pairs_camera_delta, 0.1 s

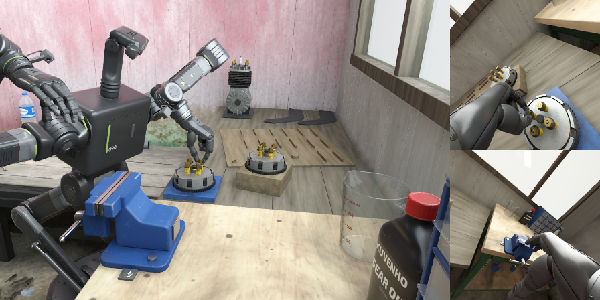R -373 -66 849, 28 95 17, 82 -15 -55, 96, tips 15 -12 123, 21 106 124, 4 106 125, -13 107 122, -28 104 102. L -78 28 1190, -2 94 34, -99 -6 11, 0, tips 15 -35 124, 16 -57 125, 6 -43 71, -10 -41 63, -21 -39 57. Base. Camera 541, 2 -94 -34

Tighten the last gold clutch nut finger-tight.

R: position x=+0 y=+0 z=+0 | L: position x=-1 y=+0 z=+0 rotation rx=+0.0 ry=+2.3 rz=+0.9 thumb thumb_x=+5 thumb_y=-36 thumb_z=-19 index index_x=+7 index_y=+34 index_z=-19 middle middle_x=+0 middle_y=+0 middle_z=-3 ring ring_x=+0 ring_y=+0 ring_z=-2 little little_x=+0 little_y=+0 little_z=-1 | base forward=+0 left=+0 turn_left=+0.0
